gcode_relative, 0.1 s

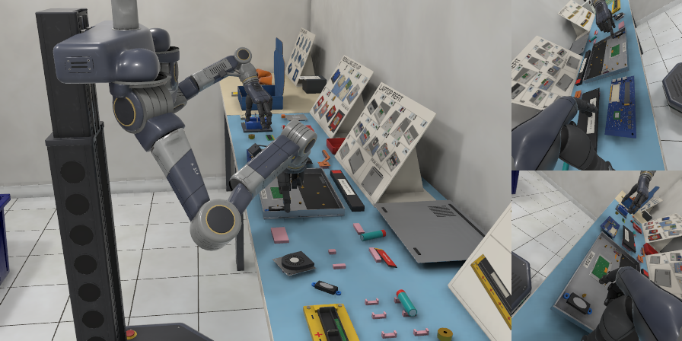R 417 -57 47, 0 0 -100, 2 100 0, 72, tips 15 -12 123, 15 106 124, 6 44 74, -10 40 66, -21 39 59. L 394 473 114, 0 0 -100, -50 87 0, 96, tips 15 9 124, 23 -103 125, 7 -103 125, -10 -41 66, -22 -39 59. Base. Camera 219 -1321 620, 9 93 -36, 100 -10 0

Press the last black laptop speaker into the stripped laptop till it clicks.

T1 G91 G1 X-2.1 Y1.3 Z-2.4 A0.0 B0.0 C0.0 S62.0
T1 M100 (thumb) -0.1 9.3 1.7
T1 M100 (index) -0.8 -11.3 1.4
